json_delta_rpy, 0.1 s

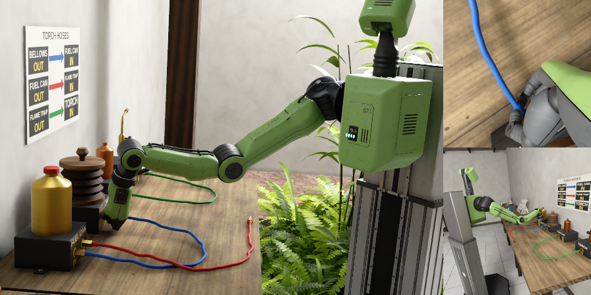R 594 -453 28, -9 -79 -61, 34 55 -76, 0, tips 20 37 105, 18 57 108, 7 45 63, -10 43 56. Base. Camera 1267 889 558, -60 -77 -21, -79 60 6

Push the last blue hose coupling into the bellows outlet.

{"arm": {"position": {"x": -3.5, "y": 3.4, "z": -2.1}}}
